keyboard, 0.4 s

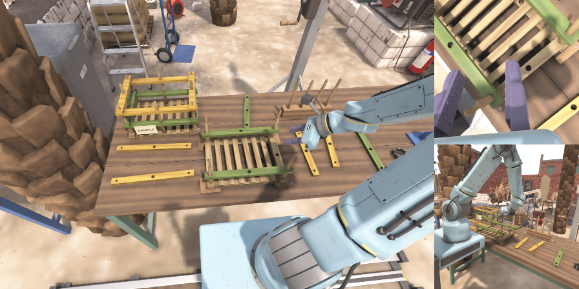R 249 534 436, -65 69 31, 44 0 90, 44. Base. Head -6 54. Camera 756, 0 81 58, 100 0 0

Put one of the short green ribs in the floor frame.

> d89 f26 w28 k1 e12 l2
